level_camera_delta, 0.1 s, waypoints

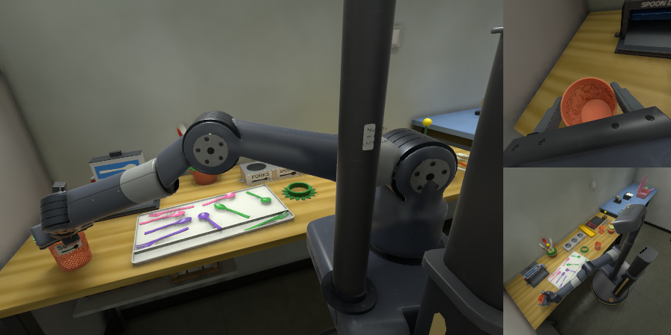R -529 383 549, -59 61 53, 67 0 74, 81. Base. Camera 468, -4 39 92, 100 9 0

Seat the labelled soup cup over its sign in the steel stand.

R501490501499500499498 B501500500
